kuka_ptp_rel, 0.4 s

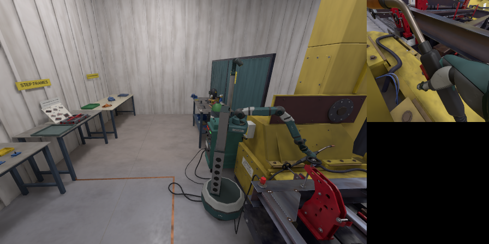R joints 4 72 75 -8 53, 767 -13 937, 28 46 -84, 71 -69 -14, 9, tips 20 30 128, 29 69 124, 6 38 99. Torso joints 844. Base. Camera -59 -1537 1804, -29 88 -37, 95 31 0

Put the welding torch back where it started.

PTP_REL {A1 0.02, A2 -1.21, A3 0.87, A4 0.38, A5 -0.05}
GRIP(0.0)
SET_index({index_x 0.0, index_y 0.5, index_z 1.0})
SET_torso({t1 -24.4})
